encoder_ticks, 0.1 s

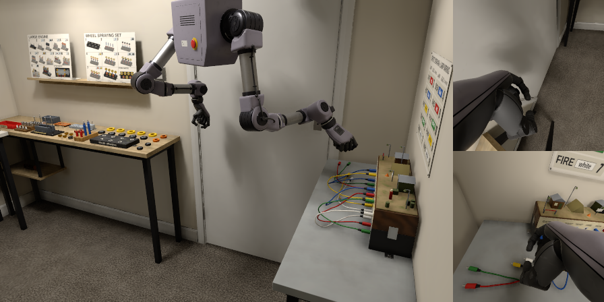R joints -9 13 98 -19 -66 99, 431 -422 133, 38 15 -91, 16 -98 -10, 10, tips 15 29 108, 22 64 109, 5 44 74, -11 40 66, -27 38 59. L joints -52 2 136 1 -76 0, 89 280 137, -48 3 -88, -88 2 48, 11, tips 15 -28 108, 22 -64 110, 5 -44 74, -11 -40 66, -27 -38 59. Torso joints 792. Base. Camera -749 -1238 646, 52 78 -35, 82 -57 -3
1942,2197,3165,1833,1294,3170,10,15,29,108,22,64,109,5,44,74,-11,40,66,-27,38,59,1451,2074,3599,2054,1187,2049,11,15,-28,108,22,-64,110,5,-44,74,-11,-40,66,-27,-38,59,792,0,0,2048

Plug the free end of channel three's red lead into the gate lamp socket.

1940,2199,3167,1836,1296,3170,10,16,29,108,22,64,109,5,44,74,-11,40,66,-27,38,59,1452,2072,3598,2053,1185,2047,11,15,-28,108,23,-64,110,5,-44,73,-12,-40,65,-27,-38,59,792,2,1,2073
